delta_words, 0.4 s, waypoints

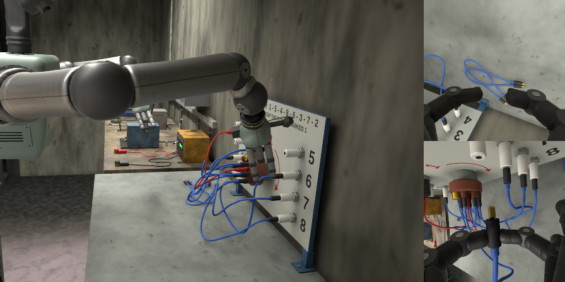R 140 249 949, 21 70 68, 21 65 -73, 8, tips 0 -14 128, 23 78 145, 0 11 130, -23 78 145. L -266 346 1533, 29 92 -27, -25 34 91, 24, tips 0 22 129, 23 -102 129, 0 -20 130, -23 -103 129. Base. Camera 602, 1 23 97, 100 -6 0

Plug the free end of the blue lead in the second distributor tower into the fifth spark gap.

R right 42 down 24 away 52 tipaway 0 close 8t500518488i500500500m500473478r500500500 L right 1 down 1 away 1 open 1t500500500i500500501m500499500r500501500
